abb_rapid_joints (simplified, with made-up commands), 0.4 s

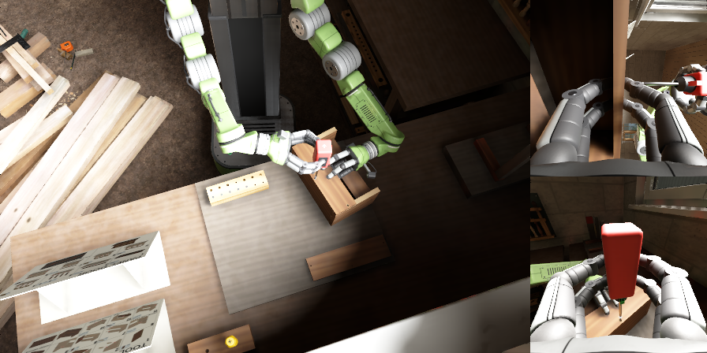R joints -20 12 49 49 92 -79 49, 587 220 1142, 15 97 -17, 99 -15 1, 35, tips 18 -23 145, 18 28 147, -18 28 146, -18 -22 144. L joints 38 12 47 8 129 -123 110, 568 264 960, 47 -88 0, 0 0 100, 6, tips 18 10 147, 18 -12 146, -18 -12 147, -18 10 147. Torso joints 742. Base. Camera 1091 74 2208, -38 -1 -92, 2 100 -2
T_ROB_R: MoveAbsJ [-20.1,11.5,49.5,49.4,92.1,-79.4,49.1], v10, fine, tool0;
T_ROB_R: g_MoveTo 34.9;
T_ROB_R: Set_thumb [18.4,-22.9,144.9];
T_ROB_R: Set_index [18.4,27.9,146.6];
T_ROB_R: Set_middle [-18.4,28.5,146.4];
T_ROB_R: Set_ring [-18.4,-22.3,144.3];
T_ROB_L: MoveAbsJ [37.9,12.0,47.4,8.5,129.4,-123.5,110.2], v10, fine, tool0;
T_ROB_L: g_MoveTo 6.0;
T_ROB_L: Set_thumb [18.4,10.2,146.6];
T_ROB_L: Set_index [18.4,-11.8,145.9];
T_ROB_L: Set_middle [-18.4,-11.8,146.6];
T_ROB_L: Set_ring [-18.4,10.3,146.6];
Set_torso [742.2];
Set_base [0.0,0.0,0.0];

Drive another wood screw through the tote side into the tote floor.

T_ROB_R: MoveAbsJ [-20.2,11.4,49.4,49.4,92.0,-79.3,49.0], v10, fine, tool0;
T_ROB_R: g_MoveTo 20.3;
T_ROB_R: Set_thumb [18.3,15.1,123.8];
T_ROB_R: Set_index [19.4,-26.0,113.6];
T_ROB_R: Set_middle [-17.4,-25.6,114.5];
T_ROB_R: Set_ring [-17.4,26.5,108.4];
T_ROB_L: MoveAbsJ [37.9,12.1,47.3,8.5,129.4,-123.5,110.2], v10, fine, tool0;
T_ROB_L: g_MoveTo 0.0;
T_ROB_L: Set_thumb [18.4,-2.2,141.2];
T_ROB_L: Set_index [18.4,8.7,135.3];
T_ROB_L: Set_middle [-18.4,8.5,137.0];
T_ROB_L: Set_ring [-18.4,-10.5,136.3];
Set_base [0.0,-0.1,0.0];
